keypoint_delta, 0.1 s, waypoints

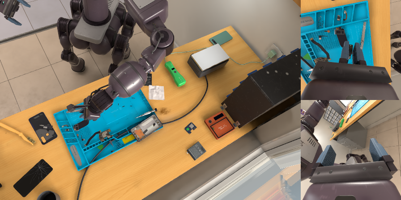R -523 939 887, 85 15 -50, -48 62 -62, 94. L -165 1003 392, -51 86 -4, -13 -4 99, 13. Camera 1077, 12 89 43, 99 -13 0

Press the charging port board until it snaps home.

R500499500 L594501482518503534499503543
